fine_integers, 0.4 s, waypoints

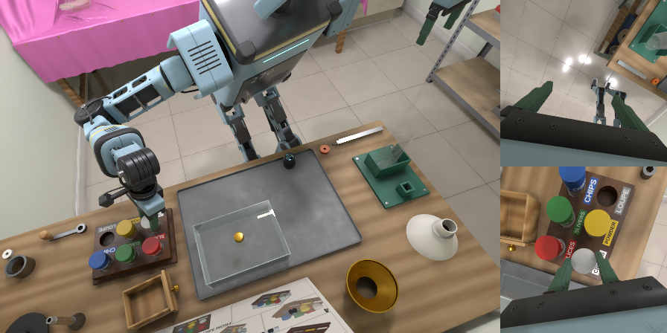R 327 -590 82, 8 -33 -94, -97 -22 -1, 44. L 395 366 281, 0 0 -100, 0 -100 0, 110. Base. Camera 733 -456 769, -47 24 -85, 55 83 -8
32660,-59001,8249,22724,-18130,4040,4379,39493,36631,28145,31413,0,-1,11000,0,0,0

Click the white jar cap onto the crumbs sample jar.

32660,-59001,8249,22696,-18078,4015,5579,39494,36619,28144,31413,3,-3,11000,-6,-5,-2
